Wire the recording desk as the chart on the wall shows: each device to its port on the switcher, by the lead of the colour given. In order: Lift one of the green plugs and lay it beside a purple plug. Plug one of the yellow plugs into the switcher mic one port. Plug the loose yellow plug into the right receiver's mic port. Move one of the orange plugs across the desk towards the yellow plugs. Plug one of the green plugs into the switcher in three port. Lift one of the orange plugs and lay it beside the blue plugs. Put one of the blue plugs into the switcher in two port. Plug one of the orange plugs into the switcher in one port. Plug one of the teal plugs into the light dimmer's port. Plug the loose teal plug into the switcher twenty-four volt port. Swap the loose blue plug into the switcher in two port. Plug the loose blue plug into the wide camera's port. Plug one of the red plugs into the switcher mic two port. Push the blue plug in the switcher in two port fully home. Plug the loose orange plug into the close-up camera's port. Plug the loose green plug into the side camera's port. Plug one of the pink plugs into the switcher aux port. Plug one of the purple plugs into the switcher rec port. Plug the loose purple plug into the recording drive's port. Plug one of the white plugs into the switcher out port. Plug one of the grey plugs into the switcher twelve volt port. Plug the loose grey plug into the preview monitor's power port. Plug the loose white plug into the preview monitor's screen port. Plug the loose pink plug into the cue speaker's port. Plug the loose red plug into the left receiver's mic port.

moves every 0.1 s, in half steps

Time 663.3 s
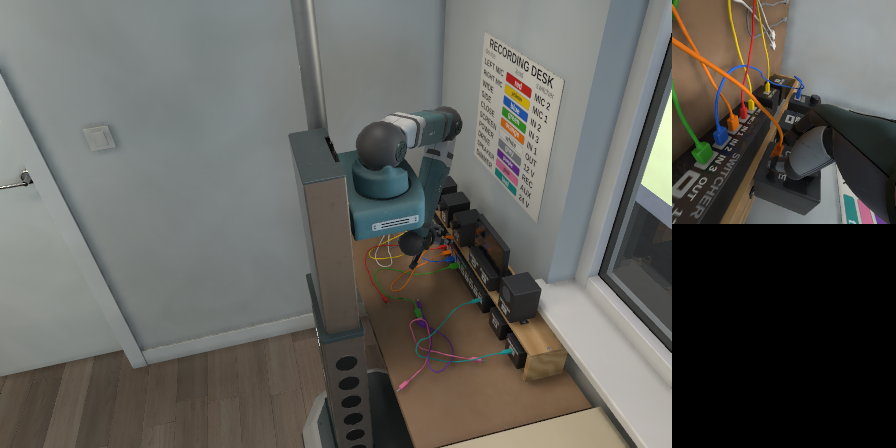C537 R568771576583552521480493598006t517532624i517561626m507545562e560667576

hold
hold
hold
hold
R503502503
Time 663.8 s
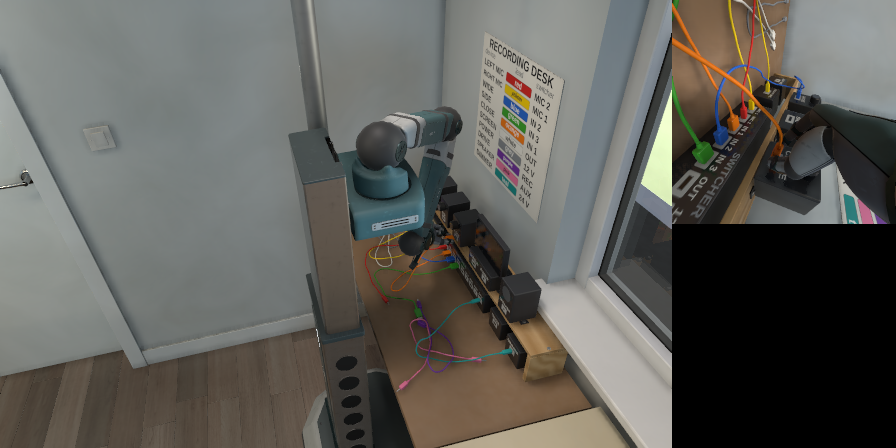C537 R568771576583552521480493598006t518532624i517561626m507545562e560667576

R498502501502498500500
R492502498
R488502497500498500500
hold
